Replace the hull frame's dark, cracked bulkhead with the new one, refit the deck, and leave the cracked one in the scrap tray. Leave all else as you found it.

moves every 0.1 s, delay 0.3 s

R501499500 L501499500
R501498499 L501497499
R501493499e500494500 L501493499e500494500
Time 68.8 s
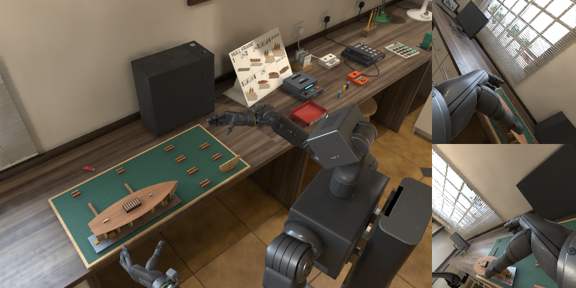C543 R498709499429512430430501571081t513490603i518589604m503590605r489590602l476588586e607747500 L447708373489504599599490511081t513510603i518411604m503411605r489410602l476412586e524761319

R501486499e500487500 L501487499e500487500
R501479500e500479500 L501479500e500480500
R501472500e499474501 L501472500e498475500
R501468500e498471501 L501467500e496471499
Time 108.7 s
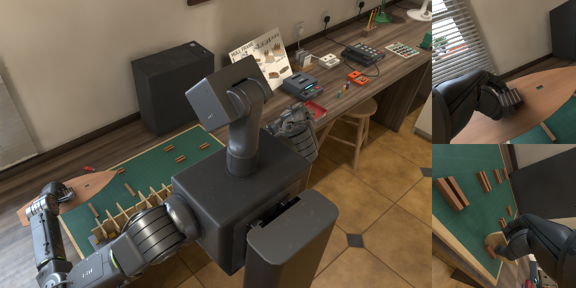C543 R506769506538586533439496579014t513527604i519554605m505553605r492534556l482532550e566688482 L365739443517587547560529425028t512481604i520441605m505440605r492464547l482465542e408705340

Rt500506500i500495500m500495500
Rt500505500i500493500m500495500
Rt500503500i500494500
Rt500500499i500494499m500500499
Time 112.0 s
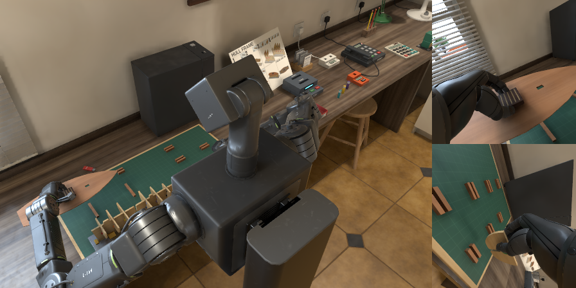C543 R503753510531587539427496568000t513533605i520546605m505546605r491535547l482535543e573677484 L365739443517587547560529425028t512481604i520440605m506440605r492464547l482465542e408705340

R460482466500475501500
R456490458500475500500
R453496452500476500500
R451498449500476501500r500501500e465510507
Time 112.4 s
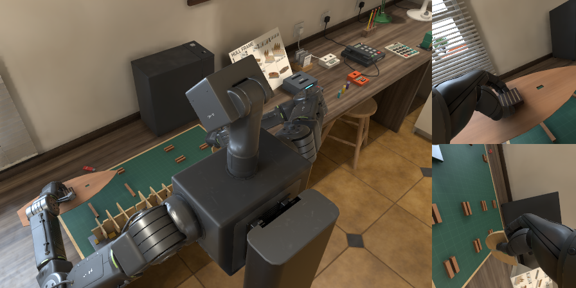C543 R493741506519587546411496544000t513533605i520546605m505546605r491535547l482535543e573672485 L365739443517587547560529425028t512481604i520440605m506440605r492464547l482465542e408705340

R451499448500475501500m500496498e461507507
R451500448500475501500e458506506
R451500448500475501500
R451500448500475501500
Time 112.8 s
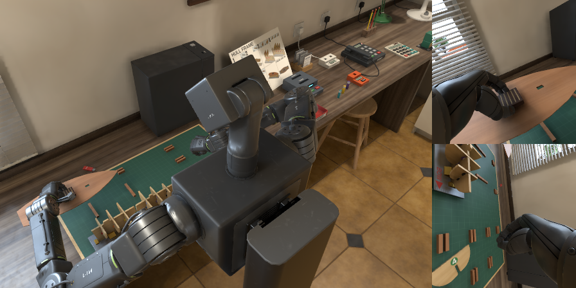C543 R476740491505587549402496518000t513539603i519544605m505542604r491536547l482535543e562675487 L365739443517587547560529425028t512481604i520440605m506440605r492464547l482465542e408705340

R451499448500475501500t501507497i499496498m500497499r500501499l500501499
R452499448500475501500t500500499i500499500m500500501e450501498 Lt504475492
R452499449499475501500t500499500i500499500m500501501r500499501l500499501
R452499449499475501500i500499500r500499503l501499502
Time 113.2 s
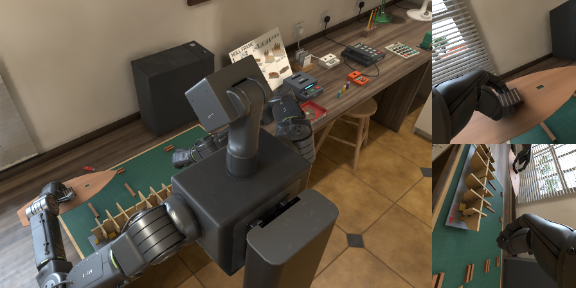C543 R459740474491587549401495489000t513539603i519544605m505542604r492536547l482535543e547677488 L365739443517587547560529425028t512481604i520440605m506440605r492464547l482465542e408705340

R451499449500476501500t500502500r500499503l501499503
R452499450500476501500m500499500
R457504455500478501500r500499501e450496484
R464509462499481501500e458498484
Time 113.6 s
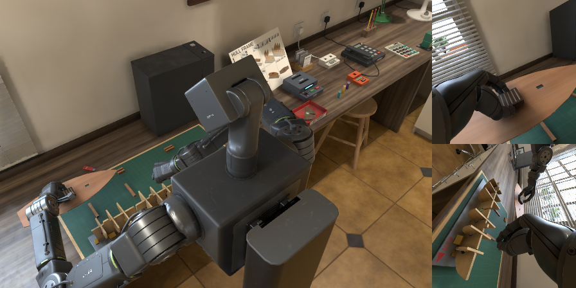C543 R442740457477587544408495462000t513536604i520545605m505544605r492535549l482535544e530677486 L365739443517587547560529425028t513481604i520440605m506440605r492464547l482465542e408705340

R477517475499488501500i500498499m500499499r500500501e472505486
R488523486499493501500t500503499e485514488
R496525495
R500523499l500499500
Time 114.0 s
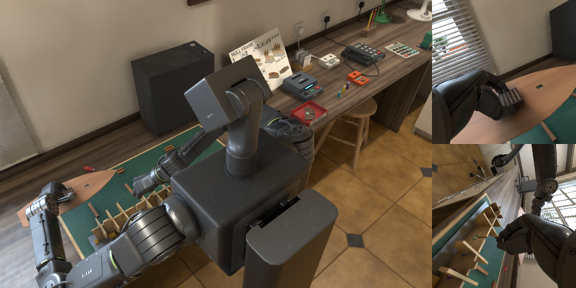C543 R428742442467586537419494441000t513537604i520545605m505543605r492535550l482534546e515677481 L364739443517587547560529425028t513481604i520440605m506440605r492464547l482465542e408705340

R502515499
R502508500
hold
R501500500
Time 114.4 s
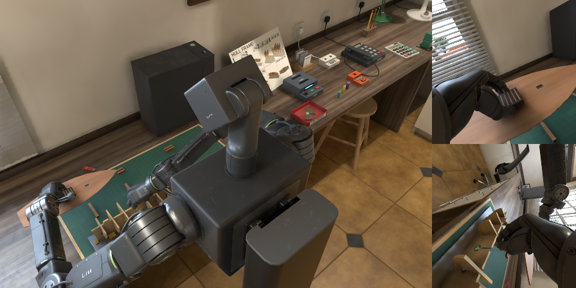C543 R425750440465587535422494438000t513537604i520544605m505543604r492535551l482534546e514682478 L365739443517587547560529425028t513481604i520440605m506440605r492464547l482465542e408705340

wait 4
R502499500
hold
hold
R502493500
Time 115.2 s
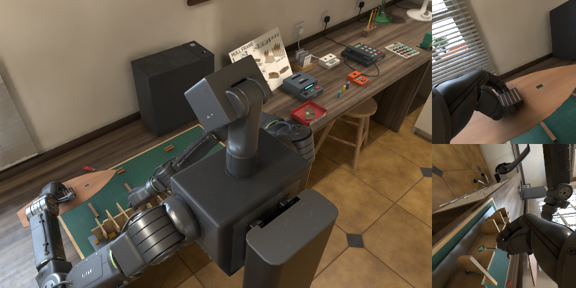C543 R426751440465587535422493438000t513537604i520544605m505543604r492535551l482533546e515683478 L364739443517587547560529425028t513481604i520440605m506440605r492464547l482465542e408705340

R503486501t500502499
R507479505501503500500t500500499i499500500m501500500r500499501l500500501
R513476511501506500500t500497500i500502500m500503500r500500502l500500502
R521480518501510499500t499492501i500505501m500507501r500500502l500500503
R527486524502513499500t499494501i500503500m500505501r500500502
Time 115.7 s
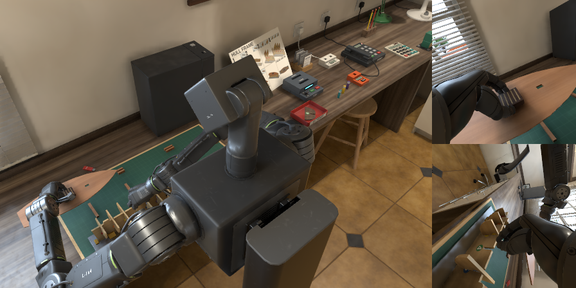C543 R426748440465586536421494438000t513537604i520545605m505543604r492535551l482533546e515680479 L364739443517587547560529425028t513481604i520440605m506440605r492464547l482465542e408705340

R530492527502514499500t500492500i500506500m500507500r500500502e526497511
R530494528502515499500t500497500i500502500m500502500l500500501e527498510
R530494528502515499500t500494500i500507500m500506500r500500501e527498509
R530494528502515499500t500497500i500503500m500503500e528499508
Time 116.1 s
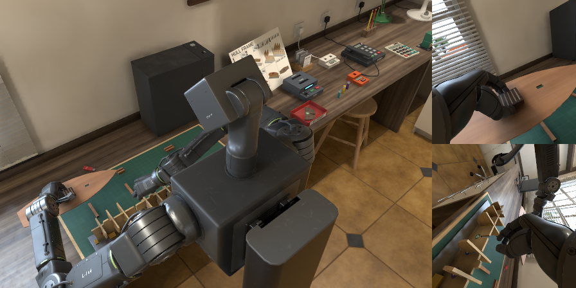C543 R434742448470586542414495449007t512529604i520549605m505550605r492535554l482533549e523678483 L365739443517587547560529425028t513481604i520440605m506440605r492464547l482465542e408705340

R531495528503515499500t500493500i500507500m500506500r500499501e527499507 Lt502475492i498515496
R531495528503516499500t500497500i500502500m500502500e526498506
R531495528503516499500t500494500i500506500m500506500e527497506
R531495528502515499500t500497500i500502500m500502500e526497504
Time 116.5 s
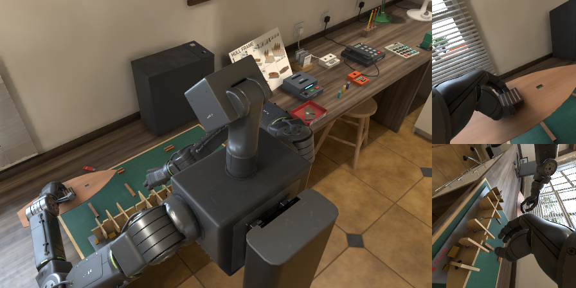C543 R444741457479585548407497464019t512524604i520555605m505555605r492534555l482533549e532678486 L364739443517587547560529425028t513481604i520440605m506440605r492464547l482465542e408705340

R530495528502515499500t500493500i500506500m500506500e526496504
R530495528502515499500t500497500i500502500m500502500e525496503
R530494529503516499500t500494500i500507500m500507500e525496503
R530494529503515499500t500498500i500502500m500502500e524496502
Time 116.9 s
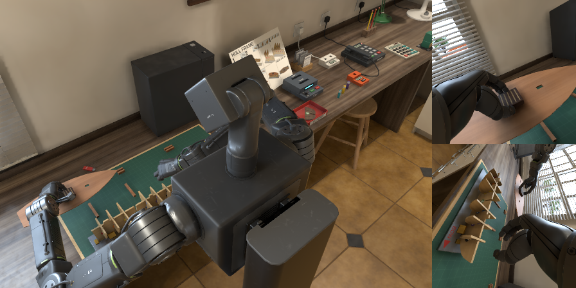C543 R454739467489584553402499481029t512518604i520560605m505560605r492534555l482533549e541677488 L364739443517587547560529425028t513481604i519440605m505440605r492464547l482465542e408705340

R530495528503515499500t500494500i500506500m500506500e522496501
R528495526502514499500t500498500i500502500m500502500e521495501
R524496522502512499500t500495500i500505500m500505500e517496500
R519497517501509500500e513495500
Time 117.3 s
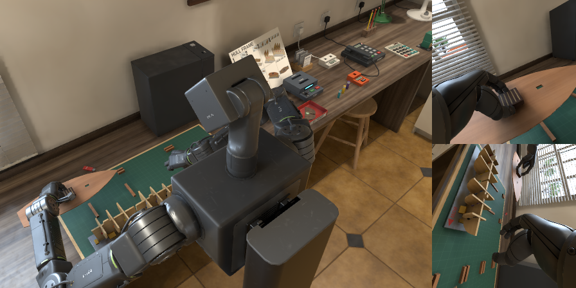C543 R464737477499583556400500498039t512513604i520565605m505566605r492534555l482533549e550676489 L365739443517587547560529425028t513481604i519440605m505440605r492464547l482465542e408705340

R512498510501506500500e508498500
hold
hold
hold
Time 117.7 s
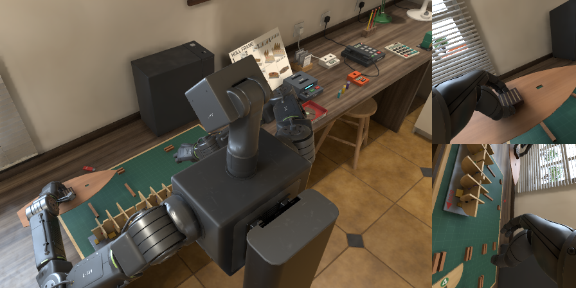C543 R470736483505582557400500510049t512509604i520570605m505570605r492534555l482533549e555674489 L365739443517587547560529425028t513481604i519440605m505440605r492464547l482465542e408705340

hold
Rt501499500i500501500
Rt500495501i498506501m499491498
Rt500489501i495512501m499475484
Rt500485499i495515499m500470468
Rt501487498i495511497m500478465
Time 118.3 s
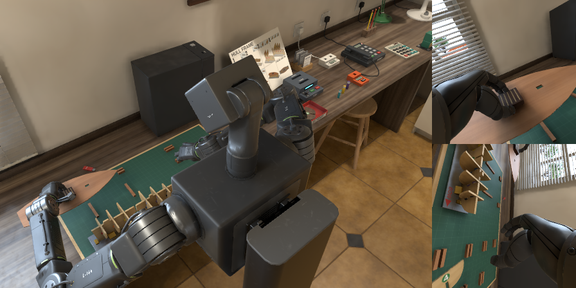C543 R471736484506582557401500511051t512507605i520573606m505568605r492534555l482533549e555675489 L365739443517587547560529425028t513481604i519440605m505440605r492464547l482465542e408705340

Rm501491478
Rt500496499
Rm500500495
hold
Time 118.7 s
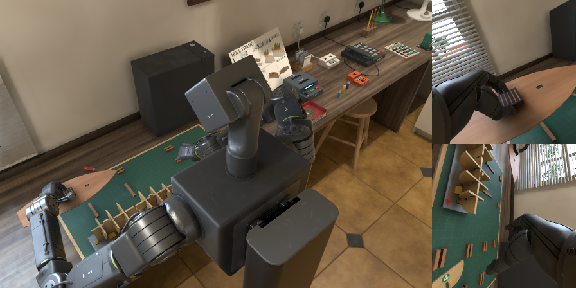C543 R471736484506582557401500511057t513491604i513586605m505537568r492534555l482533549e555675489 L365739443517587547560529425028t513481604i519440605m505440605r492464547l482465542e408705340

hold
Rt500503501i499500500
R502500500500499498500t501500500i500503499
R503501501499499495500t500501500i500502499
R503503503499498491500t500499500i500503499
R504504504498497488500t500500501i500502499
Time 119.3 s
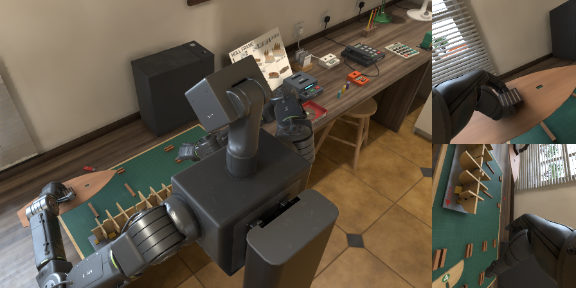C543 R471736484506582557401500511057t513491604i513585605m505537563r492534555l482533549e555674489 L365739443517587547560529425028t513481604i519440605m505440605r492464547l482465542e408705340

R505506505497495484500
R506507506496495480500i500501500
R506508507496494478500
R507508507496493477500t500501501i500501500 Lt501475492
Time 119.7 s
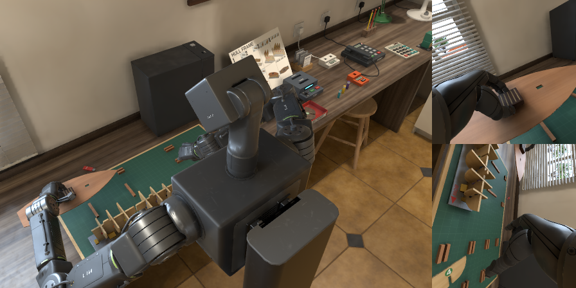C543 R472738485513582556401511508058t513491604i513586605m505537563r492534555l482533549e553672489 L365739443517587547560529425028t513481604i519440605m505440605r492464547l482465542e408705340

R507509507495492478500
R508509508493492478500t500502501
R508509509491491479500i500499500
R509510509490491480500t500502500i500499500
